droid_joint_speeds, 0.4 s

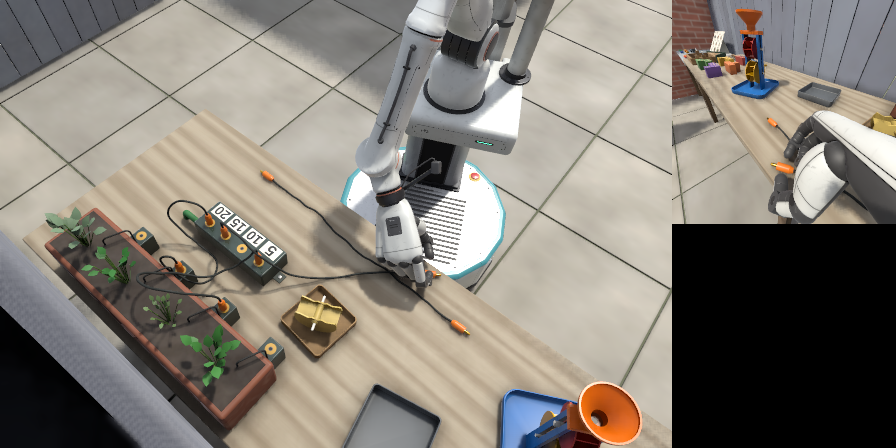R joints 18 28 125 -77 -46 97, 575 34 23, -6 52 -85, 99 12 0, 17, tips 24 40 155, 24 94 157, 9 61 105, -14 57 94, -30 55 85. Torso joints 475. Base. Camera 1199 -40 1086, -53 -13 -83, -26 96 1

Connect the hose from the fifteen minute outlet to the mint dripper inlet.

[-0.01, 0.07, -0.06, 0.02, 0.00, -0.02, 0.88, 0.000, 0.000, 0.000, 0.000, 0.000, 0.000, 0.000, 0.000, 0.000, 0.000, 0.000, 0.000, 0.000, 0.000, 0.000, 0.000, 0.000, 0.000, 0.000]
